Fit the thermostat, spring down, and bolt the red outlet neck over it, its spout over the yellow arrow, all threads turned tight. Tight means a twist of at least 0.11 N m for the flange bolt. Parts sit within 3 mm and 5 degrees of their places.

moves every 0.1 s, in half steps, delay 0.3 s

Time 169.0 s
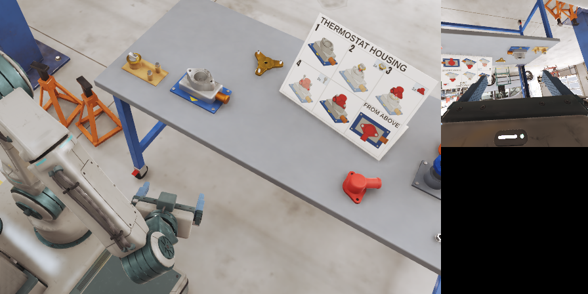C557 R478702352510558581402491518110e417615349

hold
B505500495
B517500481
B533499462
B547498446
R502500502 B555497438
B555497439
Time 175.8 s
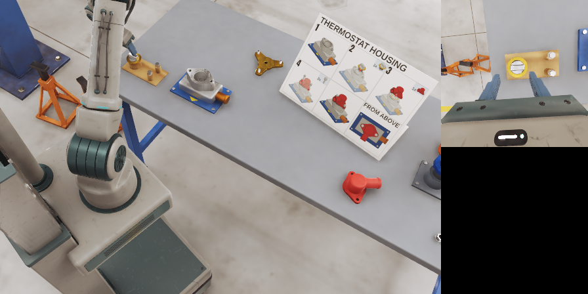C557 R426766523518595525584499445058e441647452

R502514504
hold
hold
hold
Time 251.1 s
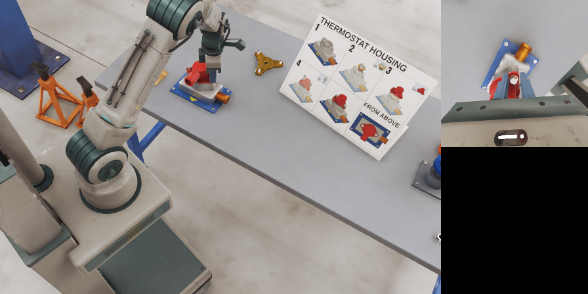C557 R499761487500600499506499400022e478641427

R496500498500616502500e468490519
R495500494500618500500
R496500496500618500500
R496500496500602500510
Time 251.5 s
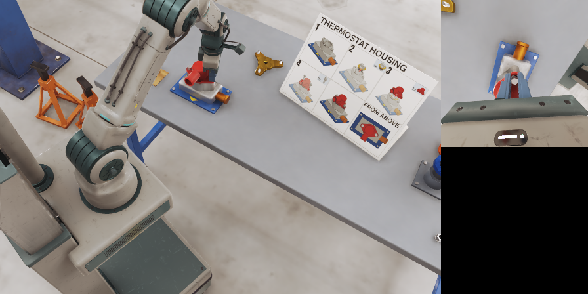C557 R499761487500600499464499407012e474640429

R498500500500524500500
R500498502500438500500e525504486
R504498502500392500500
R504498502500384500500
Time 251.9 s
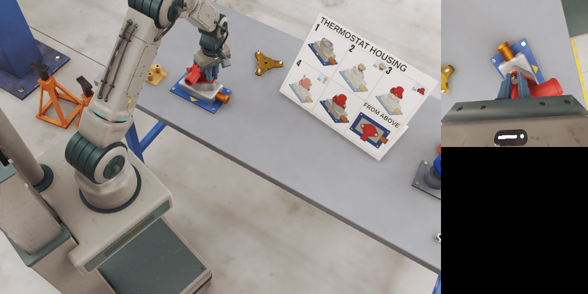C557 R499761486500600499411500455022e467639433

R500498504500382498500
R500498504500398498478
R500500500500476500500
R500502498500562502500e489498507
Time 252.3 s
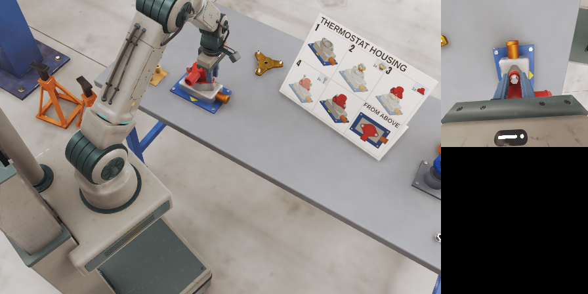C557 R499761486500600499454499411022e473640429

R500502496500608502500
R497502494500618502500
R497502494500620500500
R498502496500604500510
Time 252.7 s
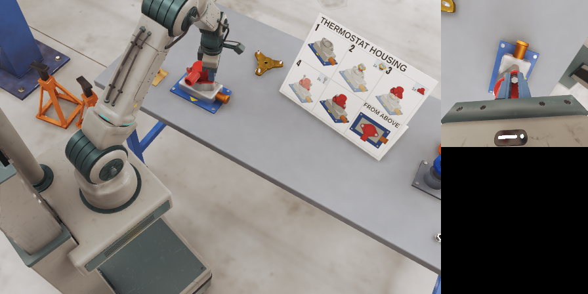C557 R499760487500600499465500406012e474640429

R500502498500526500500
R502502498500440500500e525504488
R502500502500394500500
R502498502500384500500
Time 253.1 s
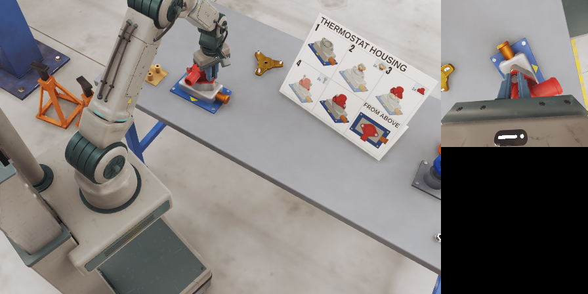C557 R499760486501600500411500455022e467639432

R500498504500382498500
R502498504500398498478e534510481
R502500500500476500500
R500502496500562502500
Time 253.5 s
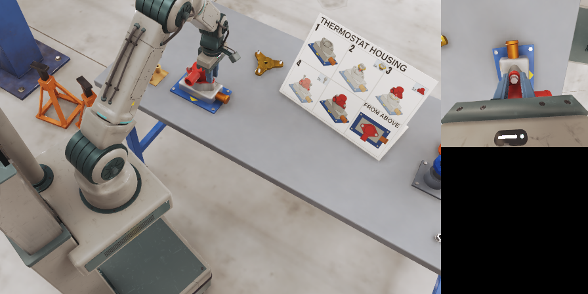C557 R499761486500600500464500407022e475640428

R499502494500608500500
R497502494498620502500
R497502494498620502500
R498502496498604502510e471498517
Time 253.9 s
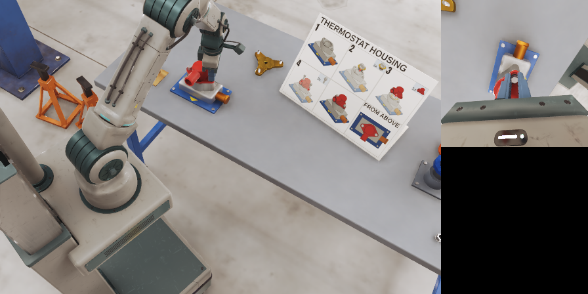C557 R499760487500600500465500406012e473639429

R500502496500526500500
R502502498500442498500
R504500502500394498500
R502500504500384498500
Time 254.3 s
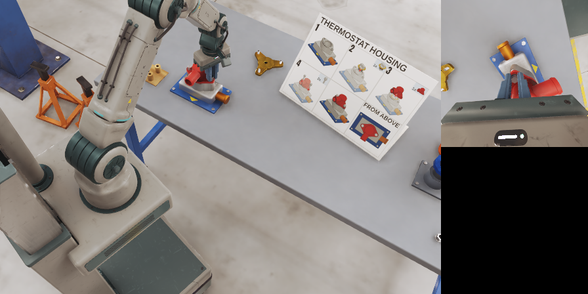C557 R499761486500600499411500454022e468639432

R502498504500384500500e542508478
R500498502500398500478
R500500500500476500500
R498502498500562500500
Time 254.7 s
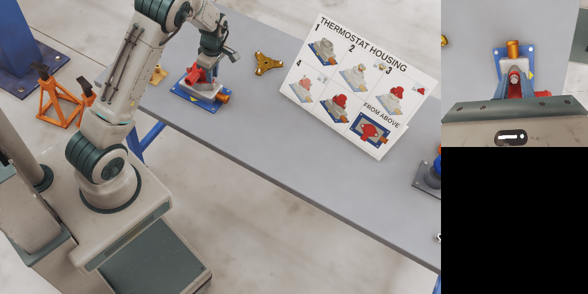C557 R499761486501600500464500407022e475640428

R497502494500608502500
R495502494500618502500e468494519
R496502496498620502500
R496504496498606502510
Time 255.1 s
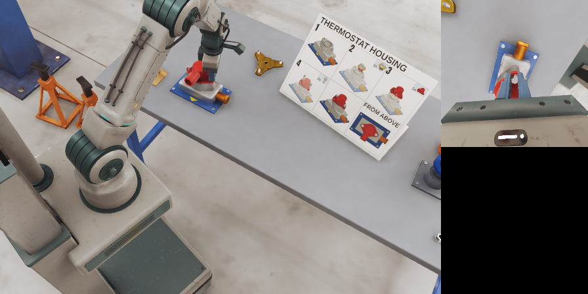C557 R499760487501600500465500406012e473639429

R498502498500528500500
R502500500500442500500
R504498502500394500500
R502500504500384498500e540508476
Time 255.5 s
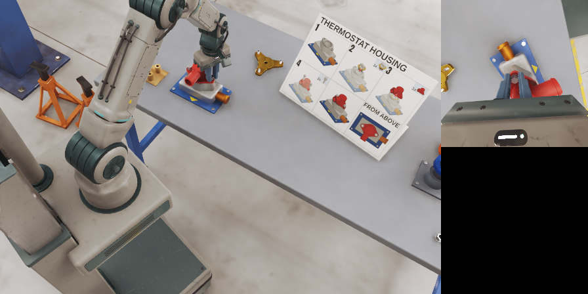C557 R499761486500600499411500455022e468639432

R500500504500382498500
R502498502500398500478
R502498500500476500500
R500500498500562500500
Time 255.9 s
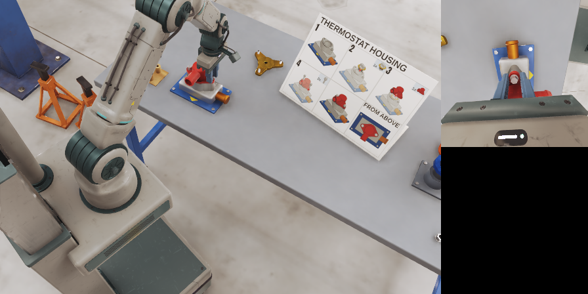C557 R499761487501600499464500407022e476640428

R497502494500608502500
R497502494500620502500
R495502494500620502500
R496502496498604500510e471496517
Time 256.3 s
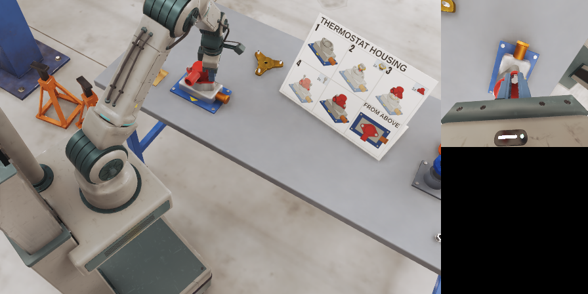C557 R499761487501600499465500406012e474640429

R498502498498526500500
R502500500500442500500
R504498502500396500500
R504498502500384498500
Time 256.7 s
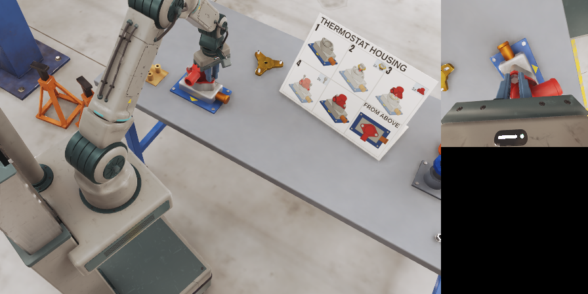C557 R498761486500600499411500454022e469639432

R502500504500382498500
R500500502500398500478
R500500500500478500500
R500500498500562502500e487496507
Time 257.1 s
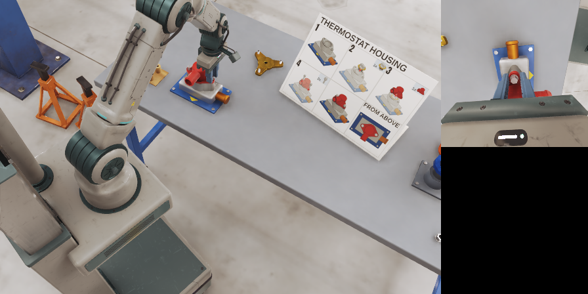C557 R499761486501600499464500407022e475640428

R496500498500608502500
R498500496500616500500
R497502494498618500500
R497502494498602502509e473496517
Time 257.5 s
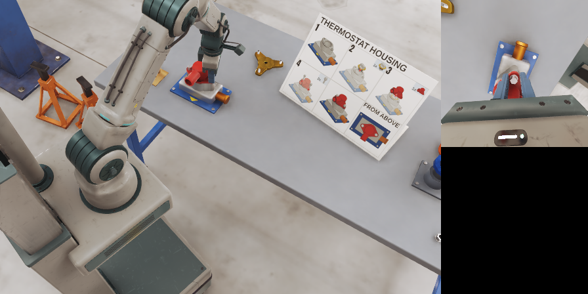C557 R499761487500600500464500407014e474640429

R500502496500524500500
R502500500500440498500
R502498502500394498500
R502498504500384500500
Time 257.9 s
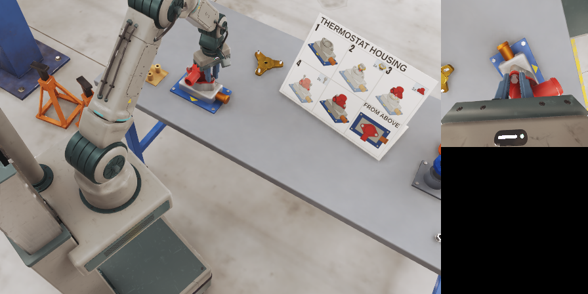C557 R498761486500600499411500455023e468639432

R502500504500382500500e542510476
R502500504500390500500
R502498502500430500500
R500498500500472500500
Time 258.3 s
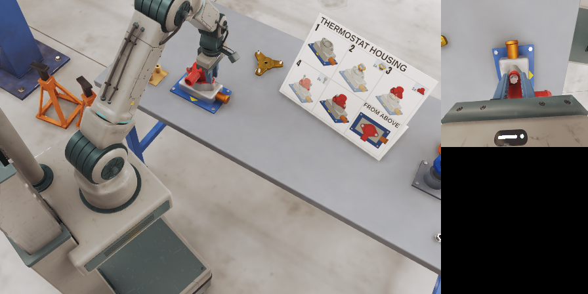C557 R499761486500600499464500407023e475640428

R498500500
hold
R500500500500506500500
R500500500500534500500
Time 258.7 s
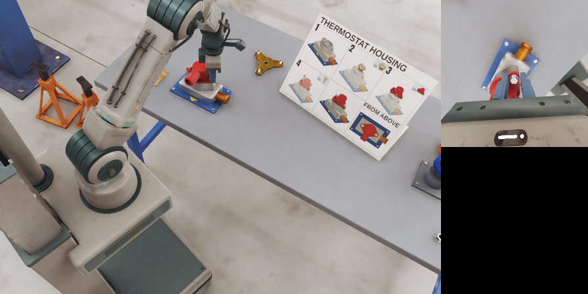C557 R499761487500600499506499400023e478641427

R500500498500564500500
R500500498500580500500
R500500498500582500478
R498500498500586502500e479496512
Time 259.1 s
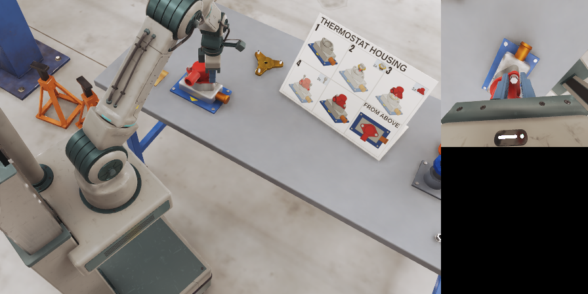C557 R499761487500600499490499401023e476640428

R498500496500590502500
R496500496500592500500
R498500498500578500510
R498500500500508500500
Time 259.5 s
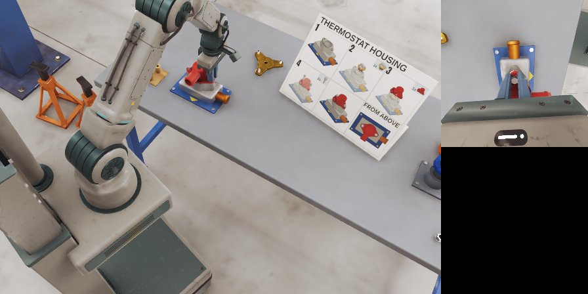C557 R499761486500600499435500424012e471639431

R502500500500432500500
R504500502500392500500e538506478
R504500502500384498500
R502498504500382498500
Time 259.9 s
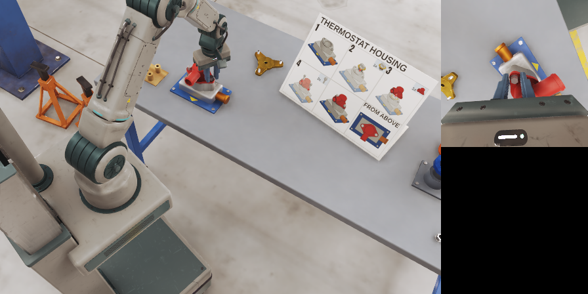C557 R498761486500600500417500445022e469639432

R500498504500398500478e534510481
R500500500500476500500
R500502498500562500500
R500502496500608500500
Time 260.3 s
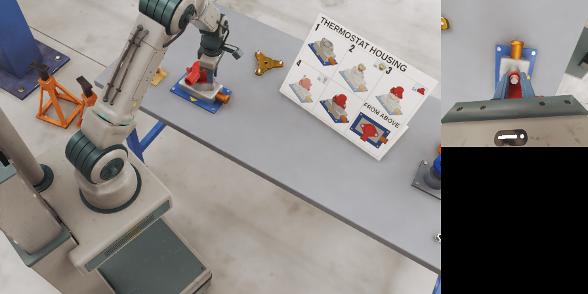C557 R499761487501600499484499401022e477641427

R497502494500618502500e468494519
R498502496500620502500
R498504496500604502510
R500502498498526500500
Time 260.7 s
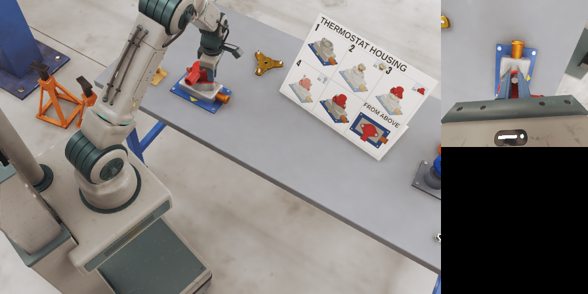C557 R499761487501600500447500415012e472639430

R502500500500440500500
R504498502500394498500e538506478
R502500502500384498500
R500500504500382498500
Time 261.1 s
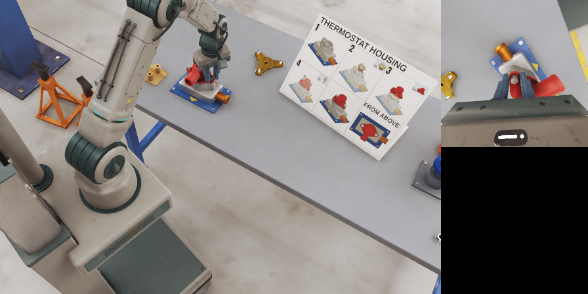C557 R499761486500600499417500445022e470639432

R500498504500398500478
R500498500500476500500
R500500498500562502500
R498502498500608502500
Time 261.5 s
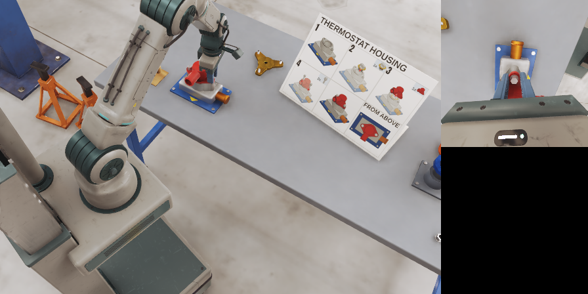C557 R499761487501600499484499401022e477641427

R498502498500616500500e468494519
R498500496500616500500
R498500496500602500508
R498500498500524500500
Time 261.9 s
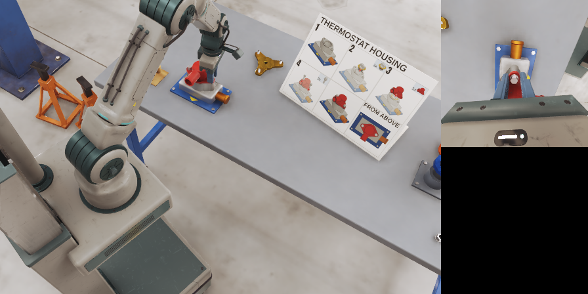C557 R499761486500600499445499416014e472640430

R502500500500438500500
R502500500500392500500
R502498502500382498500
R500498502500382498500e540508476
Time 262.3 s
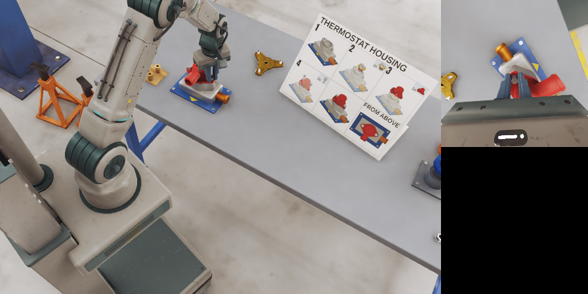C557 R499761486500600499416500445014e470639432

R502498504500398500478
R502500500500476500500
R500502498500560502500
R496500498500608502500
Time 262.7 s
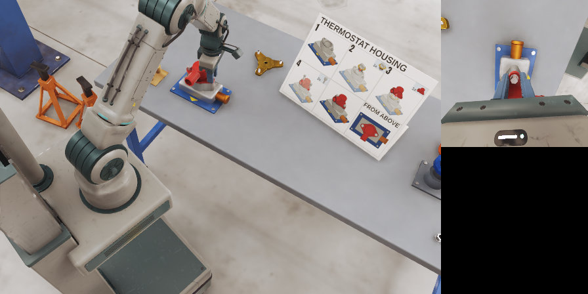C557 R499761487501600499483499401022e477641427

R498500496500618500500
R497500494500616500500
R498500496500600500509e473496517
R500500498500524500500
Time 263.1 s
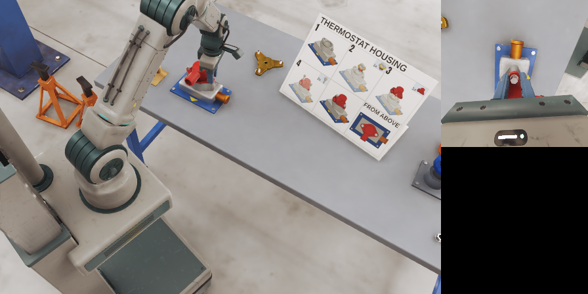C557 R499761487500600500445500416014e472639431

R502500500500440500500
R502500500500392500500
R502498502500382498500
R502498504500382498500
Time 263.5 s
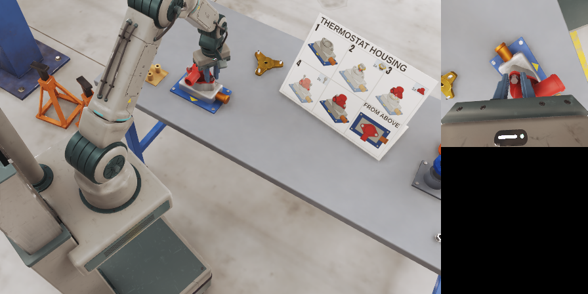C557 R499761486501600500416500445023e470639431

R502500504500400498478
R502500500500476500500e513506493
R500500496498562502500
R497502494498608502500
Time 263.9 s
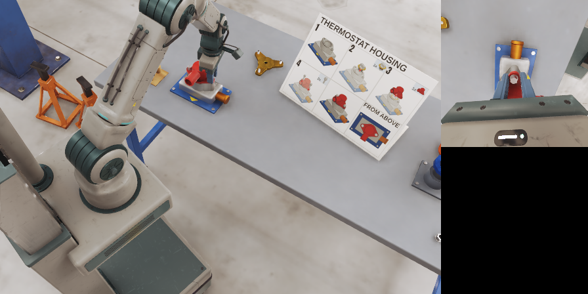C557 R499761487501600500484500401022e477640428

R497502494500618502500
R495502494500620500500
R496502496500604500510
R498502498498526500509e496500502
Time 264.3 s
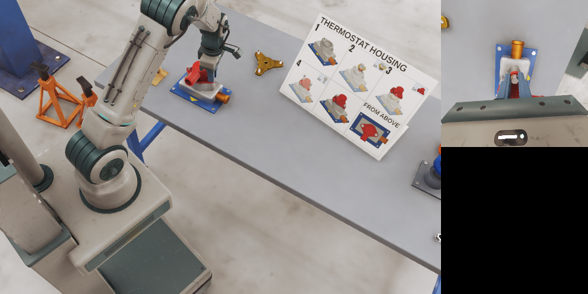C557 R499761486500600499446500416014e472639430

R502500500500440500500
R506500501500394500500
R502500502500384498500
R500498504500384498500
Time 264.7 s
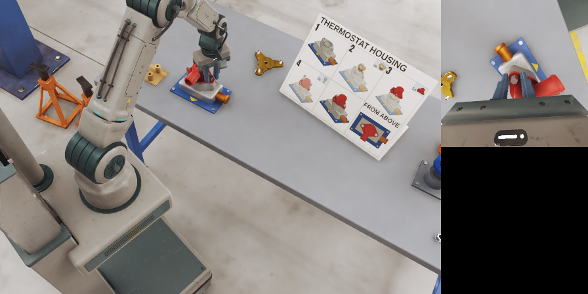C557 R498761486500600499417500445023e470639431

R500498504500390500500
R502498502500430500500
R500500500500472500500
R500500500
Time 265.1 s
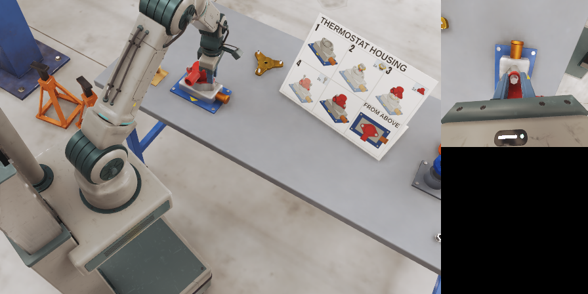C557 R499761487501600499484499401023e477641427

hold
hold
hold
R498500500500530500500e496498502
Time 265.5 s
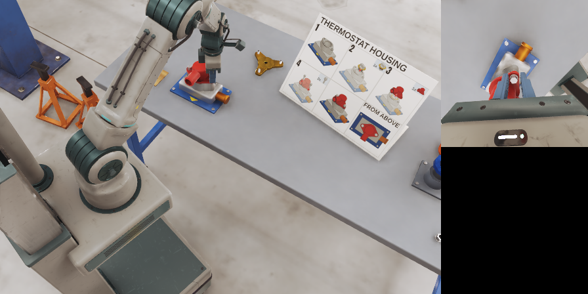C557 R499761487500600499506499400023e478641427

R498500500500558500500
R498498498500570500500
R500498498500574500478
R500500498500584502500
